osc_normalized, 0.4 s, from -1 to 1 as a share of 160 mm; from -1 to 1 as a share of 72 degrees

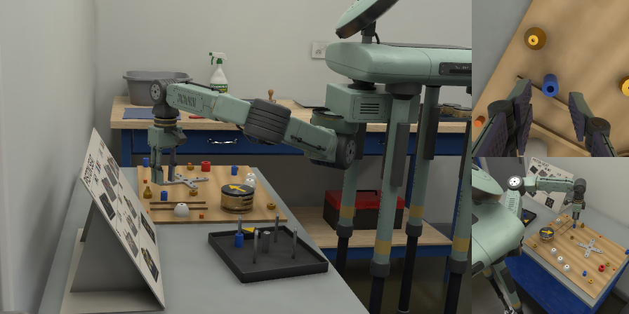R 701 -56 936, 0 0 -100, -84 -54 0, 36. Base. Camera 795 1526 1415, -18 -95 -25, -98 17 5

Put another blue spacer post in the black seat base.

[0.000, -0.001, -0.057, 0.000, 0.000, 0.000, 0.40, 0.000, 0.000, 0.000]
